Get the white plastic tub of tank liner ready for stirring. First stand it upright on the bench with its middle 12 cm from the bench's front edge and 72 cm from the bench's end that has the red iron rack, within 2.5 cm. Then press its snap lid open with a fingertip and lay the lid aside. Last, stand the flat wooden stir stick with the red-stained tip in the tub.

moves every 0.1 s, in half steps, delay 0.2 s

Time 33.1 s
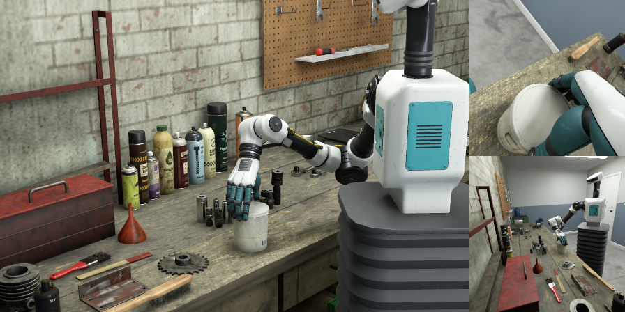C517 R507664685505600499464501407096t515489624i521608623m504604625r487599621l473597606e582646723

Rr501498500
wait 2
R502484499
R497468500500504500500
R484454509500512500500
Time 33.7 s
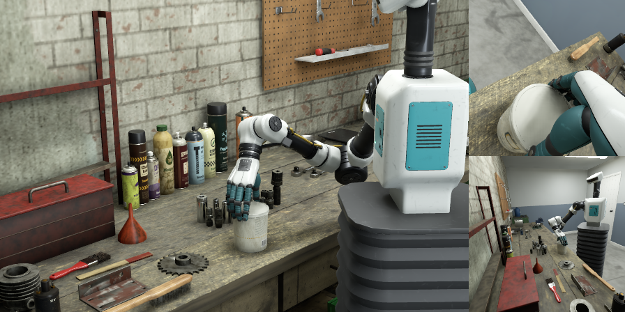C517 R507664685506600500464502407096t515491624i521609623m504604625r487599622l473596606e582645724

R463452518500520500500
R438464532500528500500i498489503m501492500r500497501
R418480543500534500500
R408492549500538500500
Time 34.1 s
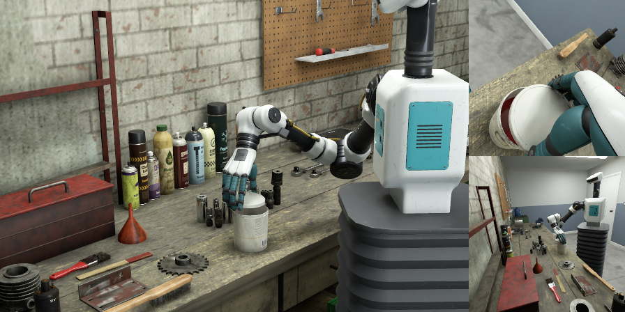C517 R501656689505600499454502411096t515491624i522608623m504604625r487599622l473597606e577642726

R407496551501540502500
R405500552501542502500
R407506551501544502500i500491503r500499500
R407510551501544502500
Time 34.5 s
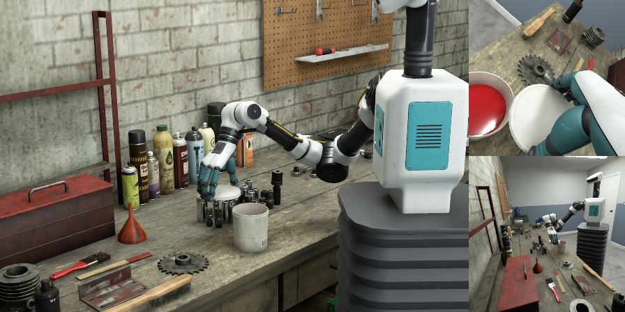C517 R484655699505600497433501426096t515490624i521607623m504603625r487598622l473597606e566643720

R407514551501544502500
R405516552501544502500
R407520551501544502500
R415528546503544500500
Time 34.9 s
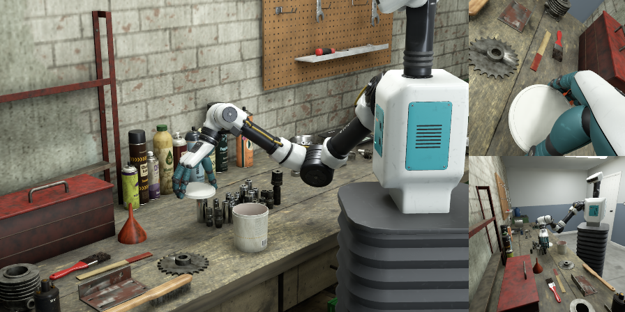C517 R466658709504600495415501448096t515491624i522608623m504604625r487598622l473597606e554642712

R426538539503544500500
R447552527501542502500
R465564517503542503500
R484580509503540503500
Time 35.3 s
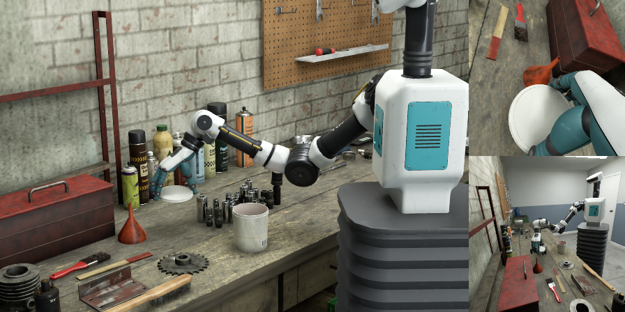C517 R451665717504600494404502474096t515491624i522608623m504604625r487598622l473597606e545639704

R491586502503538500500
R499578498501534502500i498491503r501498500
R500562497501534502500
R502546496501534502500
